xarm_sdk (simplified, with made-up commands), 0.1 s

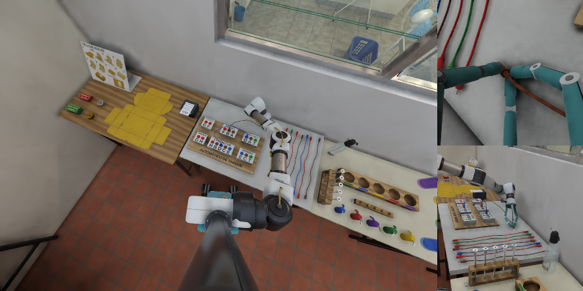R 616 -392 17, -33 -59 -74, 35 65 -68, 9, tips 0 -18 200, 6 3 200, -6 4 200. Base. Camera 45 -2 1107, 36 3 -93, 8 -100 0
arm.set_servo_cartesian([616.5, -392.2, 16.9, -137.4, -0.2, 151.2])
arm.set_gripper_position(42)
arm.move_thumb(0.0, -18.5, 200.3)
arm.move_index(5.9, 3.4, 199.9)
arm.move_middle(-6.0, 3.6, 199.8)
base.move(0.0, 0.0, 0.0)

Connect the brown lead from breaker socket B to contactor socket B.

arm.set_servo_cartesian([616.7, -391.6, 16.4, -137.0, -0.1, 151.3])
arm.set_gripper_position(28)
arm.move_thumb(0.0, -17.9, 199.4)
arm.move_index(5.5, 3.7, 199.3)
arm.move_middle(-3.2, 0.9, 198.0)
